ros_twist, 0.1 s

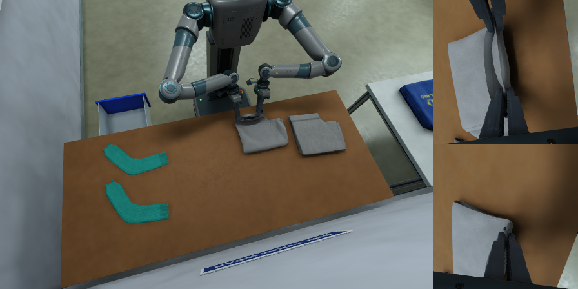R 520 -80 887, 52 13 -84, -85 1 -52, 5. L 521 48 887, 52 -14 -84, -85 1 -53, 7. Base. Camera 1119 -411 2034, -37 13 -92, 25 97 4

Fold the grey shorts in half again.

right_twist: {linear: {x: -0.017, y: 0.005, z: -0.076}, angular: {x: -0.01, y: -0.16, z: -0.01}}
right_gripper: {position: 0.000}
left_twist: {linear: {x: -0.015, y: 0.005, z: -0.076}, angular: {x: 0.04, y: -0.11, z: 0.01}}
left_gripper: {position: 0.004}
cmd_vel: {linear: {x: 0.000, y: 0.000}, angular: {z: 0.00}}
